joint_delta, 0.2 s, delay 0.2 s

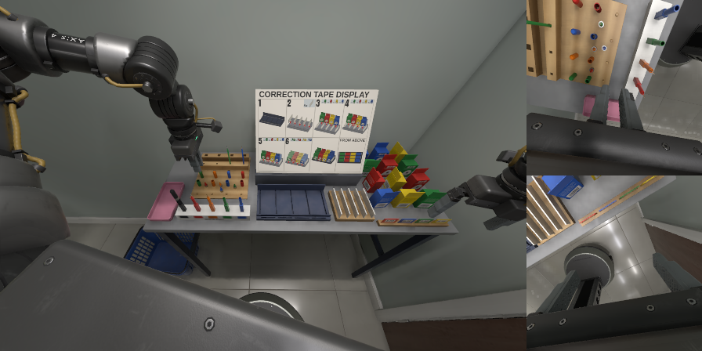R joints -39 135 32 120 -59 21 153, 445 -385 211, 0 0 -100, 0 -100 0, 110. L joints 126 46 -124 123 -71 17 88, 442 326 195, -1 0 -100, -96 -27 1, 16. Torso joints 755. Camera 125 21 597, 63 18 -76, 27 -96 0

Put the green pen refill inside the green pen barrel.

R500500500498500501499500 L437397478253522539364500
